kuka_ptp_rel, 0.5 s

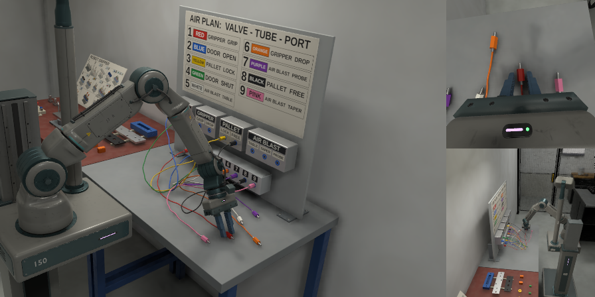R joints -81 49 -10 102 -47 31 118, 317 490 865, 50 -2 -86, -4 -100 0, 25. Torso joints 573. Base. Camera 1134 -387 1686, -65 65 -40, 68 73 8

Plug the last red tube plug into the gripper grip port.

PTP_REL {A1 -0.27, A2 -0.22, A3 -0.19, A4 0.25, A5 -0.10, A6 -0.07, A7 0.28}
GRIP(0.3)
